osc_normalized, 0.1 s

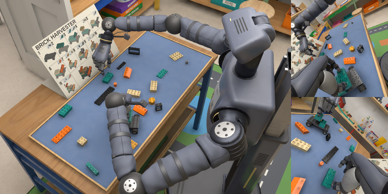R 656 -210 824, 0 0 -100, 15 99 0, 28, tips 15 17 125, 15 77 126, 6 44 74, -10 40 66, -22 39 59. L 463 39 845, -5 0 -100, -17 99 0, 21, tips 15 -22 124, 15 -72 125, 6 -44 67, -10 -42 59, -22 -40 54. Base. Camera 191 772 1859, 17 -63 -76, -97 -25 0

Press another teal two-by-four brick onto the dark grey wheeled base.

[0.000, 0.000, 0.000, 0.000, 0.000, 0.000, 0.41, 0.000, 0.000, 0.000, 0.000, 0.000, 0.000, 0.000, 0.000, 0.000, 0.000, 0.000, 0.000, 0.000, 0.000, 0.000, 0.000, 0.000, 0.000, 0.003, 0.008, 0.006, 0.88, 0.000, 0.000, 0.000, 0.000, 0.000, 0.000, 0.000, 0.000, 0.000, 0.000, 0.000, 0.000, 0.000, 0.000, 0.000, 0.000, 0.000, 0.000]
